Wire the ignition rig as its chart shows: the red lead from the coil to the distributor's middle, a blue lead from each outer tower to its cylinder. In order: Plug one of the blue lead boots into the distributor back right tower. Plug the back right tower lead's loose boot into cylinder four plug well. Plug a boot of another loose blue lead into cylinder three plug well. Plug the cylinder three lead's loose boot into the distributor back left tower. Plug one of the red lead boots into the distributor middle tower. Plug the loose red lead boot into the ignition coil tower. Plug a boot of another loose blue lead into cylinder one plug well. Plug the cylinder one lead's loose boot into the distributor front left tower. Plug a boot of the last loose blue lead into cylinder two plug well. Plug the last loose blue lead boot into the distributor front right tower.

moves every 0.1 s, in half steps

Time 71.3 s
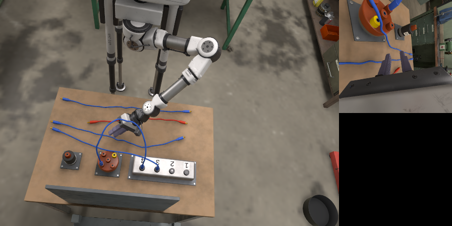C562 R475785359425557466441420494025e574699426

R398514514544446506500
R401514515548448504500
R401512515550450505500e444536410
R395508516554456507500e451566413
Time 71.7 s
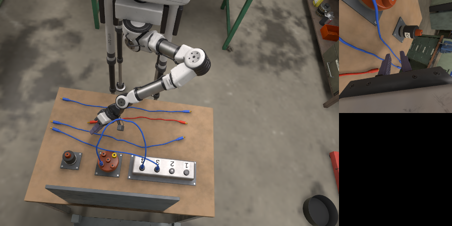C562 R450788362440570461458431441025e560698405

R390508519558462510500e452592415
R384508522559472509500e444610419
R381512524561486508500e428598425
R384520524560500506500
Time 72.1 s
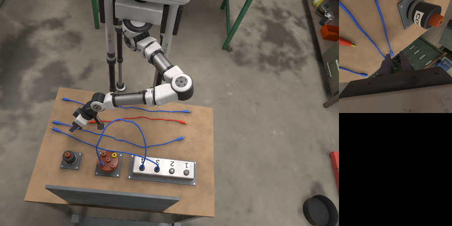C562 R425790367442580483476463410025e546719388

R393528521555508504500e409554445
R418538517546512500500e419558455
R444542514533512498500e437558473
R469536510520508498500e466546487
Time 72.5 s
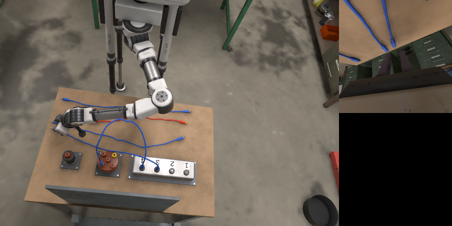C562 R407798371442580515469496405025e529732378

R487522505509504500500e484528495
R496510502e495508498
R500504500
hold
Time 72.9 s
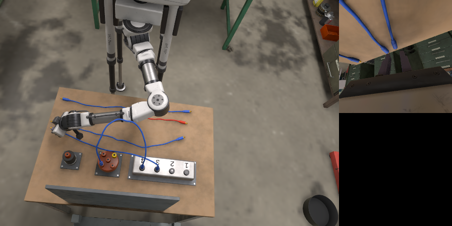C562 R405801372443580520467500406025e526735377

hold
hold
R492512502
R484526504
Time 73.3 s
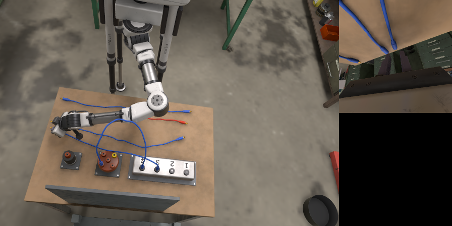C562 R404803372443580519467500405025e526735377

R486538503503502501500
R494542501
R500534500
R500522500
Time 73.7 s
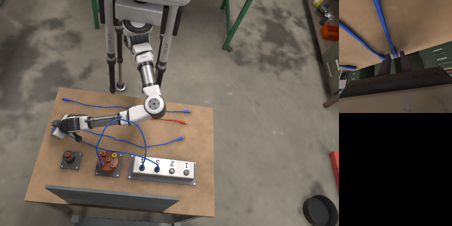C562 R403810373443579521467501406025e523741377

R500510500
hold
hold
R500500500500500500475
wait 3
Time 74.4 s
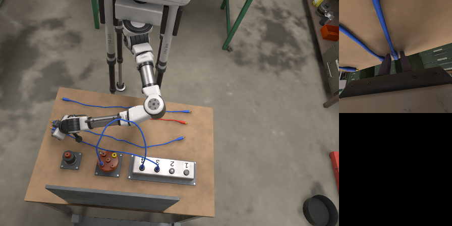C562 R403811373443579521467501406023e523742377

hold
hold
hold
hold
R504486500496504502500
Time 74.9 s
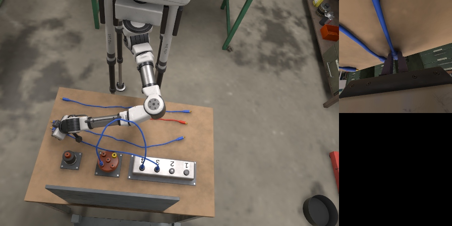C562 R403811373443579521466500406014e523742377

R511470499492508502500e515480503
R521452497480518509500e532470508
R534442495466530514500
R549440494454538516500
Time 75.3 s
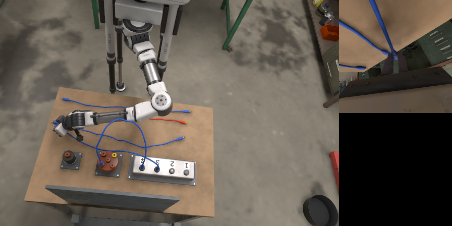C562 R408800372440578515452480415014e530737379

R563440491447542515500
R575446491441542514500e590470544
R586454490440538512500e597472557
R594460488438534507500e599474569
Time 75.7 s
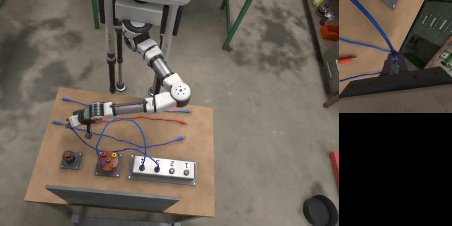C562 R426789369434575499435443450014e549731389

R599466485435532501500e597470579
R607472483434526495500e592466589
R613472477433520489500e582460597
R617474468433514482500e570456599
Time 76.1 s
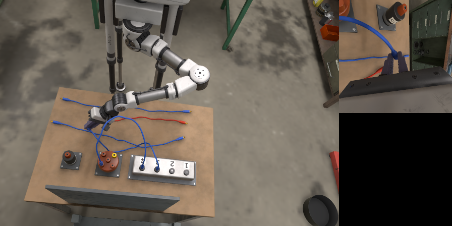C562 R449782365435571473427432496014e569724408

R619472458436508474500
R613468439438500465500
R602468420443492458500
R576470393452482453500e485482481
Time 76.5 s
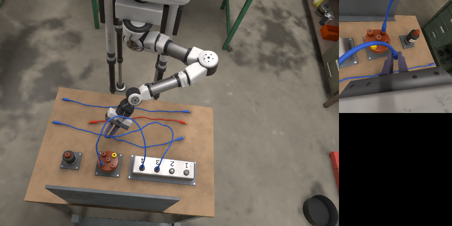C562 R472776350455567441411458520014e579717424

R550474375459474449500e454476427
R529486377469468451500e430478397
R517498393479466457500e417488393
R508518427488472470500e429500416
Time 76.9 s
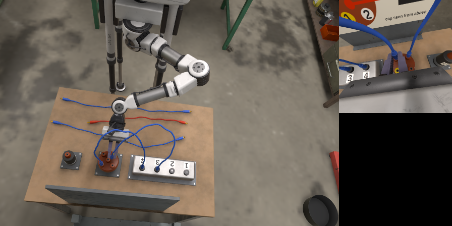C562 R478774328489562423401490507014e566713407

R502536465494480481500e447514440
R500538487497488490500e469518464
R497528495
R499514498
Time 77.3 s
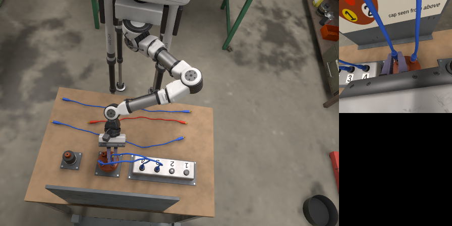C562 R479781323502561420400500497014e559716398

R498506501502500499500
hold
R500500500
hold
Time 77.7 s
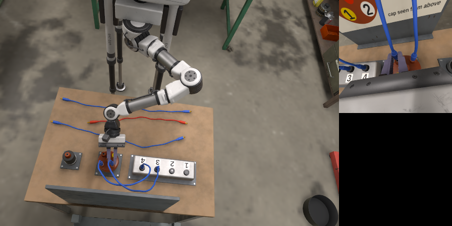C562 R479781323502561421400500497014e559716398

hold
hold
hold
hold
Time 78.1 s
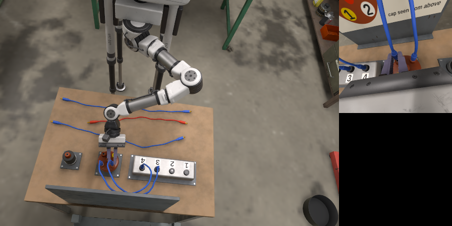C562 R479781323502561421400500497014e559716398

hold
hold
hold
hold
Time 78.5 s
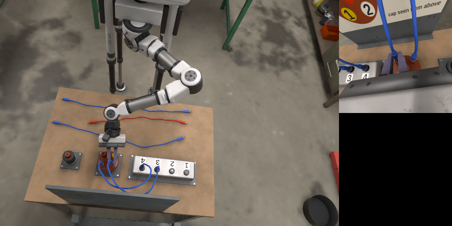C562 R479781323502561421400500497014e559716398

hold
hold
hold
hold
hold
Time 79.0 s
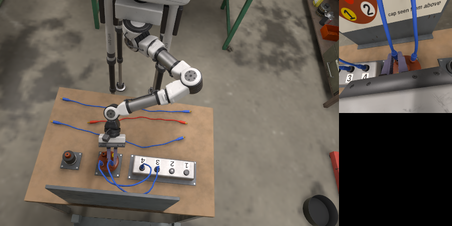C562 R479781323502561421400500497014e559716398

R500506500
R500514500
R502516499
R503514501
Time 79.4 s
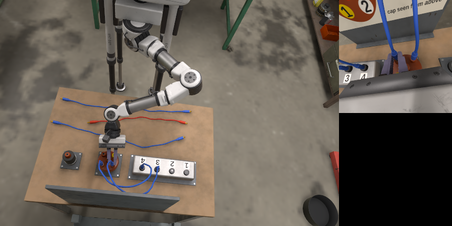C562 R479784323502561421400500497014e559718398

R501514502
R500514500
R500510500
hold
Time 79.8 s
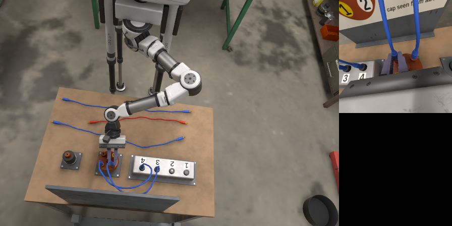C562 R479785323502560420400500497014e559720397

hold
R500516500
R500526500503500501500e494510494
R502528499
